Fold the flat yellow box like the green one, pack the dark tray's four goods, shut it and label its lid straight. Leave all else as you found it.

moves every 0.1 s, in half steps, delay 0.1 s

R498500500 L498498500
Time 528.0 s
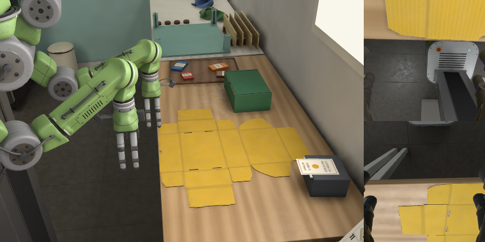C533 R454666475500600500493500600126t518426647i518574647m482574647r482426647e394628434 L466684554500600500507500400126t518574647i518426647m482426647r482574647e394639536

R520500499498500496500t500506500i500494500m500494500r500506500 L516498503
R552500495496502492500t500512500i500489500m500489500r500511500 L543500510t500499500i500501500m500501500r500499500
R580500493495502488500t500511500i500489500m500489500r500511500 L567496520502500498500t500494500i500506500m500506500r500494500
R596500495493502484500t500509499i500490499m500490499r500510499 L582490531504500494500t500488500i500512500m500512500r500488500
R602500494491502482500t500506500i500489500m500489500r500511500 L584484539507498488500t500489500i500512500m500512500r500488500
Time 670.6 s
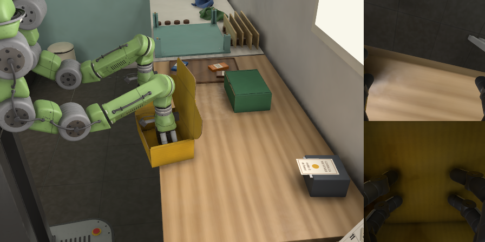C533 R479704530502600501472499596061t518462646i518538646m482539646r482462646e409652496 L459693592500600501471499596126t518584639i518424644m482425644r482577643e386653583

Li500486490m500487491
Rt500495501 Lm500491493
Li500496497
L502498500t500496503i500502502m500499500r500497503
L504484496t500496502i500503502m500503501r500495502
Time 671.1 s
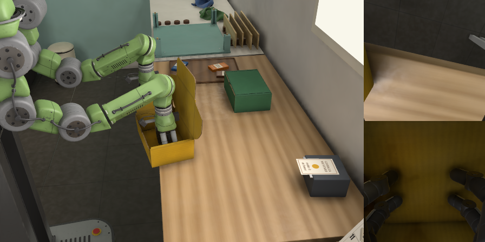C533 R479704530502600501472499596061t518462647i518538646m482539646r482462646e409653496 L459693591500600500471500596126t518591636i518408634m482408634r482591636e386651583

Re490512497 L506468492t500490505i500513507m500513507r500486507e504472500
L505460490t500484507i500525511m500525511r500475510
L505460490t500483507i500525510m500525510r500474509
Ri500513502 L505464488t500478508i500532509m500532509r500467508
L507468484498502500500t500510497i500494501m500494501r500508500
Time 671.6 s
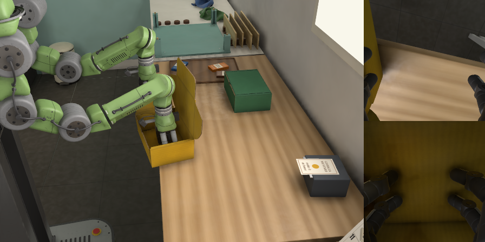C533 R479704530503600501472499596061t518462647i518538646m482539646r482462646e409653496 L460684589500600501471500596122t518571645i518433646m482434646r482564647e388645583

L509472479t500511497r500517497
L509476475t500508499i500486498m500486498r500516497
Ri500514502 L510480471t500497502i500499499m500499499r500502499
L510488469t500490503
Rt500496501 L512494467t500492501i500502499m500502499r500496500
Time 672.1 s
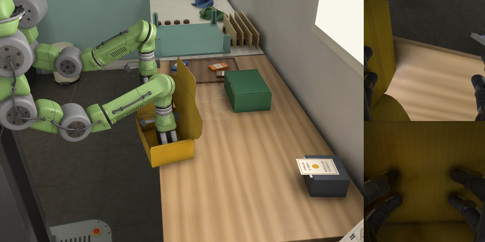C533 R479704530502600501472499596061t518462647i518538646m482539646r482462646e409653496 L462677583500600500472500596126t518575646i518431648m482431648r482572647e390640581

L512498465t500494501i500501500m500501500r500496501
L512504463t500487503i500513503m500514503r500482504
L514508463t500483503i500520503m500521503r500475504
L512514465t500477502i500530501m500531501r500465502
L510520467t500482500i500524499m500525499r500473499
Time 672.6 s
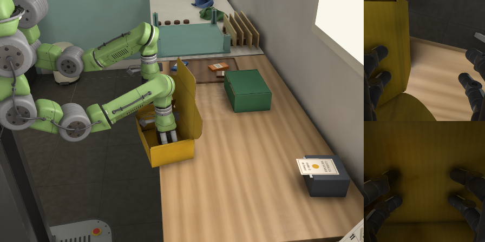C533 R479704530503600501472499596061t518462647i518538647m482539646r482462646e409653496 L465677574500600500472500596087t518555650i518452651m482452651r482551651e392638579

L510524471t500484498i500520496m500520496r500478496
L509526473t500484495i500518492m500518492r500479492
L509528477t500494497i500503496m500503496r500494496
L507530482t500495499i500496499m500496500r500502499
Ri500514501 L505530486t500505500i500482502m500482502r500516501
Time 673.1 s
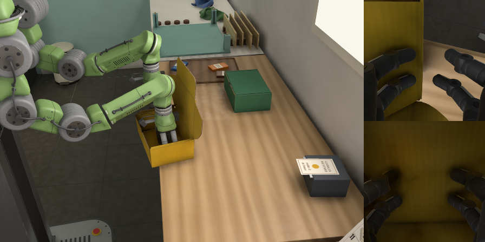C533 R479704530503600502472499596061t518462647i518539647m482539646r482462646e409653496 L467682567500600500472501596034t518532646i518482644m482482644r482520645e394641577

L505530488t500499500i500486503m500486503r500509501
L505530488t500505500i500479503m500479503r500511501
Rt500496500 L504530492t500501500m500488501r500504500
L504528494t500507500i500483500m500491500r500508500
L502524496t500503500i500490500m500499500r500503500
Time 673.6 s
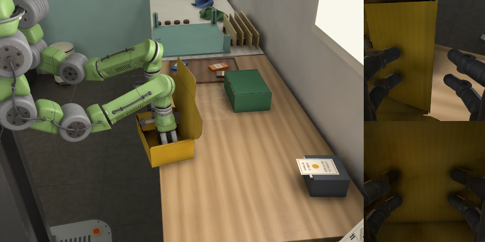C533 R479704530502600502472499596061t518462646i518539647m482539646r482462646e409653496 L468689564500600500472500596057t518535646i518461647m482461647r482535646e394644576

L502522498i500496500r500503500
Rt500495501 L500522500t500497500i500502500m500503500r500497500
L500522502t500496500i500510500m500501500
L500522504t500497500i500504500m500505500r500495500
L500520504t500496499i500507499m500509499r500492499
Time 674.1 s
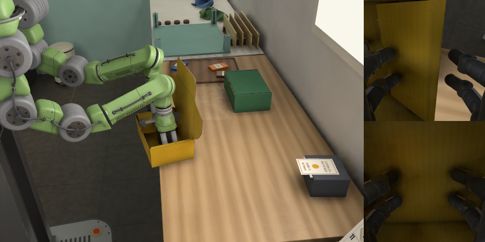C533 R479704530502600502472499596061t518463646i518539646m482539646r482462646e409653496 L468694563500600499472501596060t518535646i518459647m482461646r482535646e394646575

L500518504t500494499i500507499m500511499r500490499
Rt500494501 L500516506t500493499i500507499m500510499r500492499
L500514506t500494500i500506500m500509499r500494499
L498512506t500495500i500506500m500509499r500494499
Ri500513502 L498510506t500495500i500506500m500508500r500494500
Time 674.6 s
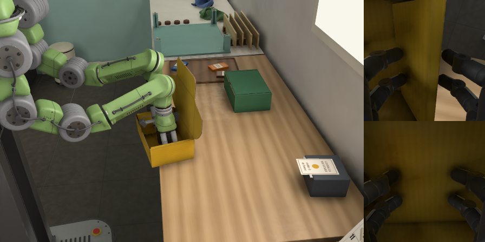C533 R479704530502600502472499596061t518462646i518539646m482539646r482462646e409653496 L468698564500600500472501596043t518527645i518468646m482471645r482524645e393648576

L500510506t500495499i500505499m500508499r500495499
L500510506t500495499i500505499m500508499r500495499
L498508508t500496500i500505499m500508499r500495499
Ri500513501 L498508508t500496500i500505499m500508499r500495499
Lt500496499i500506499m500510498r500495499
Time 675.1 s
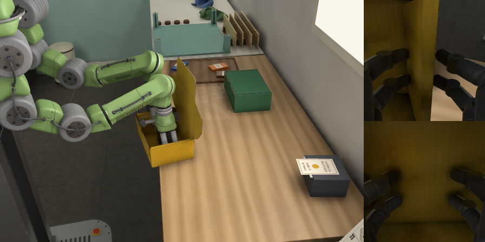C533 R479704530502600502472499596061t518462646i518539647m482539646r482462646e409653496 L468699565501600499472501596029t518520645i518475645m482476645r482517644e392649576

Lt500496499i500507499m500511498r500495499
Lt500496499i500508499m500512498r500495499
Rt500493501i500512501 Lt500497499i500508498m500513497r500493498
Lt500497499i500509497m500514496r500492497
Ri500511502 Lt500496499i500510497m500514496r500491497
